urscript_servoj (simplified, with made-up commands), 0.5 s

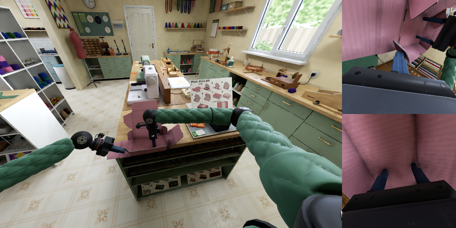R joints 71 34 -86 110 72 -89 -11, 673 -32 15, 0 0 -100, 100 -4 0, 64. L joints 50 62 -67 121 104 -50 39, 607 155 50, -3 -77 -64, -3 -64 77, 0. Torso joints 687. Base. Head -14 36. Camera 143 -18 621, 78 -20 -59, -24 -97 0
right: servoj([1.2311, 0.5852, -1.4954, 1.9281, 1.2607, -1.5609, -0.1974])
right: rq_move(106)
left: servoj([0.8733, 1.0811, -1.1780, 2.1053, 1.8188, -0.8706, 0.6768])
left: rq_move(255)
set_torso([0.687])
set_base([0.000, 0.000, 0.0000])
set_head([-0.2450, 0.6297])

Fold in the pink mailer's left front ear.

right: servoj([1.2206, 0.5847, -1.5040, 1.9236, 1.2469, -1.5498, -0.1967])
left: servoj([0.9294, 0.9762, -1.2134, 2.0872, 1.7344, -0.8657, 0.7984])
left: rq_move(254)
set_torso([0.685])
set_base([0.000, 0.000, 0.0005])
set_head([-0.2458, 0.6269])
